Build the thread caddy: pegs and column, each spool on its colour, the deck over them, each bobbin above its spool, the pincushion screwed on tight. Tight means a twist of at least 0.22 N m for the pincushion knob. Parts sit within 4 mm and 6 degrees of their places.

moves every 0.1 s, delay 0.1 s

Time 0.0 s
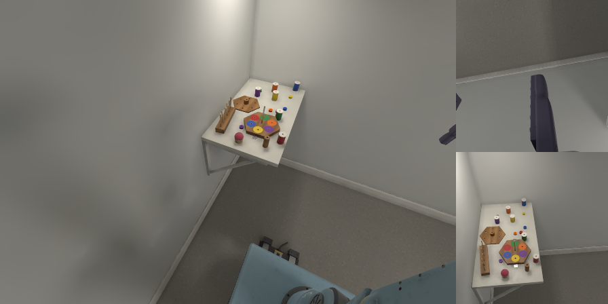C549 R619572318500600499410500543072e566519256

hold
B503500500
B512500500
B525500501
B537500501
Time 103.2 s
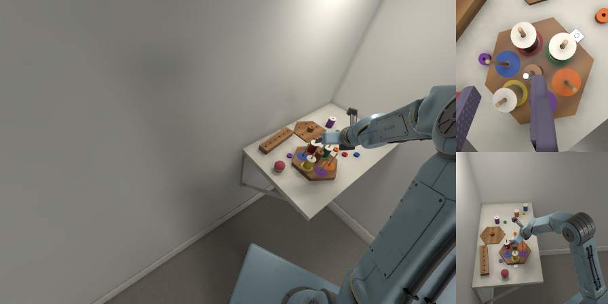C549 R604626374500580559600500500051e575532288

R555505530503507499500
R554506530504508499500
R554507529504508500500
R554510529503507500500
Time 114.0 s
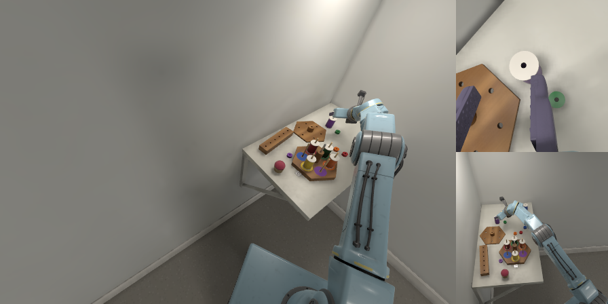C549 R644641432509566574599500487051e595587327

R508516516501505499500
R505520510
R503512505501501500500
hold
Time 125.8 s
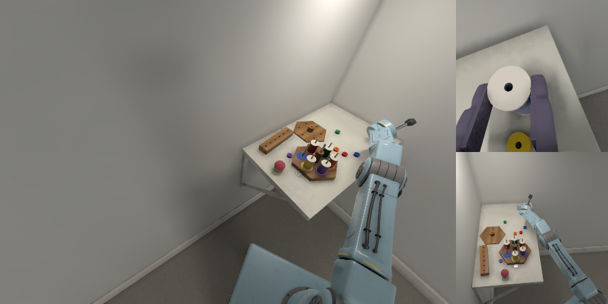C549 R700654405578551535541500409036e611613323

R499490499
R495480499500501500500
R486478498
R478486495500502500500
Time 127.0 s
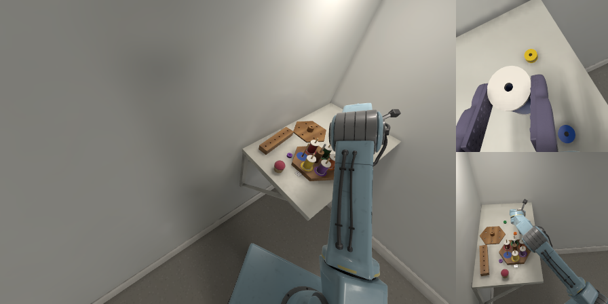C549 R661635394582551525529500404036e573572328

R439484484499506501500
R439485484499506500500
R439487485499505500500
R438488485500505500500
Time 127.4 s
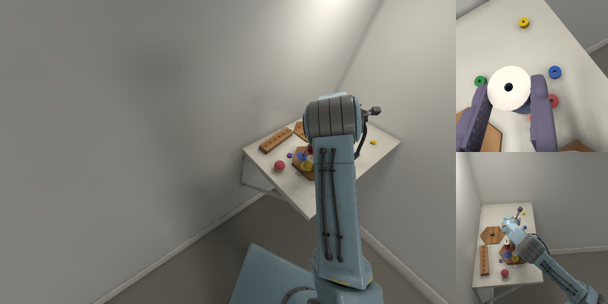C549 R635628387584552518521500402036e552560323

R438489484500506500500
R438491485499506500500
R437491485499506500500
R440492485499506501500
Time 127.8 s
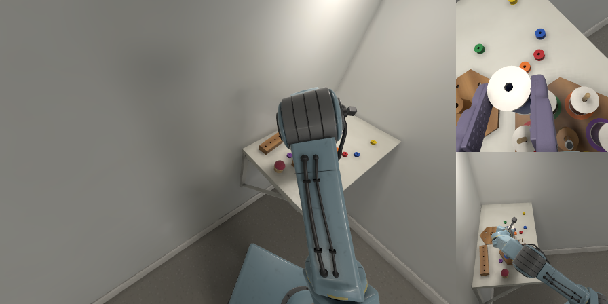C549 R609623380585551512514500401036e535552315

R447495487499505501500
R460500491500504500500
R476510495
R489515498
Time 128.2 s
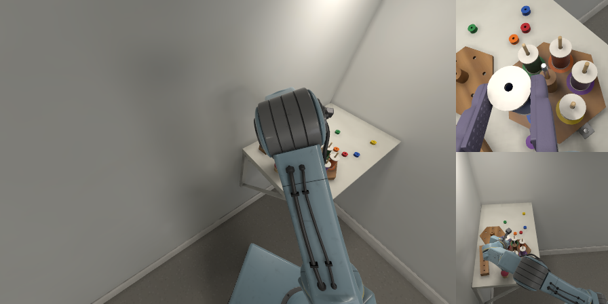C549 R589621375585552506507501400036e523549308

R497510500
R499504501
hold
hold
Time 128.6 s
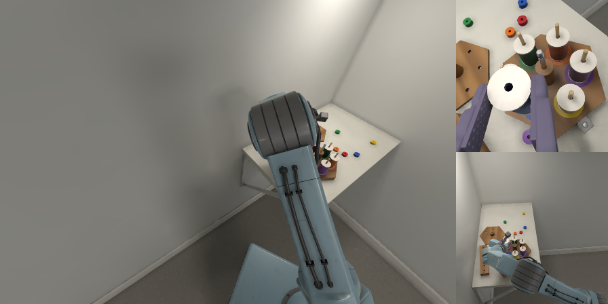C549 R587625375585552506507501400036e521551309

hold
R500501501499501500500
R500502502498501499500
R501505502
R500509500
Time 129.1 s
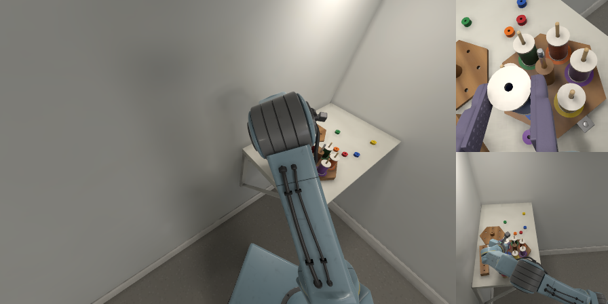C549 R587626375586551504506499400036e521553310

R500517500
R500524500
R500527500
R499527499
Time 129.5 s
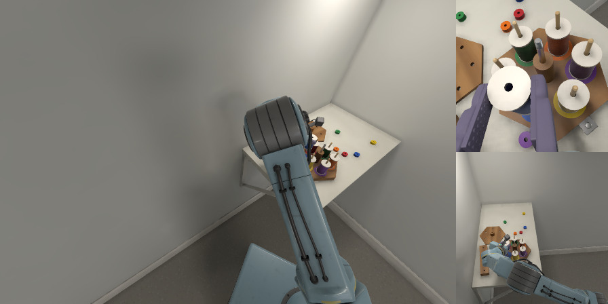C549 R587633375586551504506499400036e520556313

R499527500
R499527500
R500520500500500499500
R500513500
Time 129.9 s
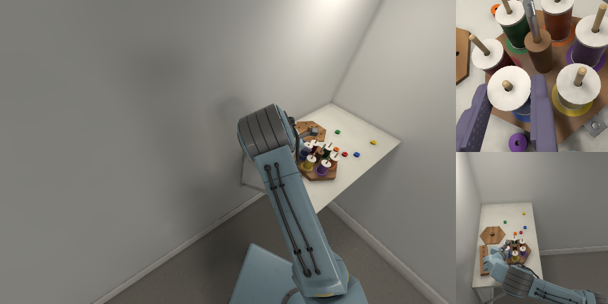C549 R587644375586551504506499400036e517564317

R500507500
hold
hold
R500500500500500500510
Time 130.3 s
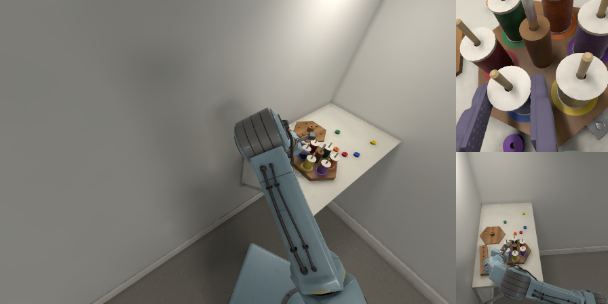C549 R587648375586550505506499400036e516567319

R500500500500500500508
hold
hold
hold
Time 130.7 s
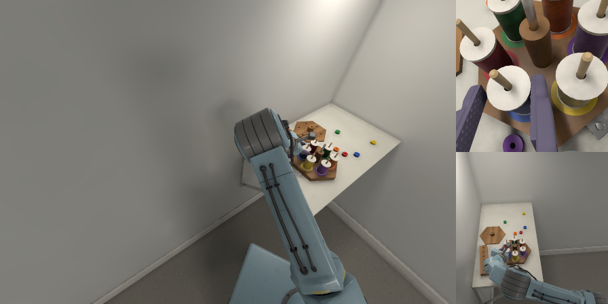C549 R587648375586550505506499400044e516567319

hold
R500486499
R501471499
R503463503500499501500
R507467512500497501500
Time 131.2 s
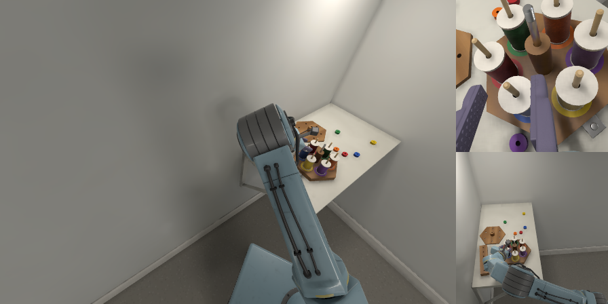C549 R587640375586550505506499400044e517562317

R516479527500494502500
R524493541500492503500
R529506551499490506500
R530514554498488510500
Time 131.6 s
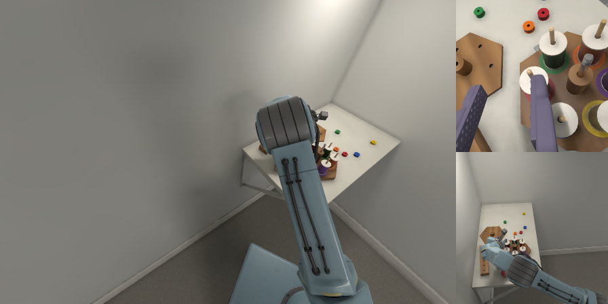C549 R597634392582555514517499402044e531560320

R528520551497489516500
R525524547495490520500
R520522539495491520500
R516520530495493517500
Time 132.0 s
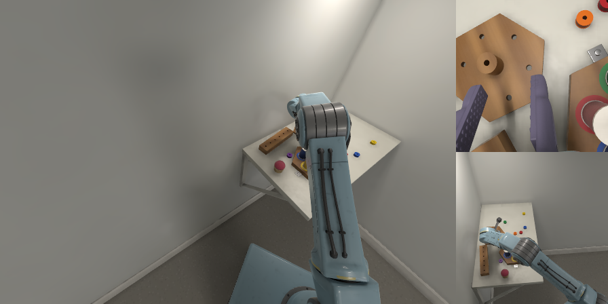C549 R607643411562576520532499405044e557570329

R511517524495494515500
R510518523495495515500
R510518519496496513500
R510518514497497510500
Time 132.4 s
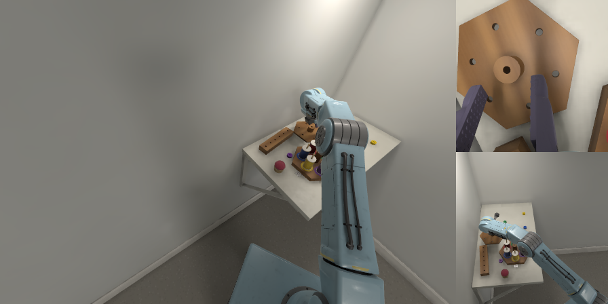C549 R612650421543588517539499408044e575587334

R505512508
R502505502500499502500
hold
R500500500500500500500
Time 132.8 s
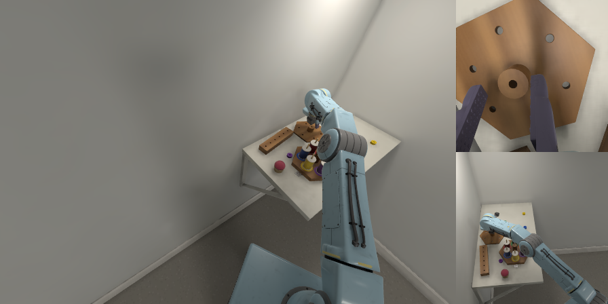C549 R613653423538591517541500409044e578594335

hold
hold
R500509501
R499517503e504515503
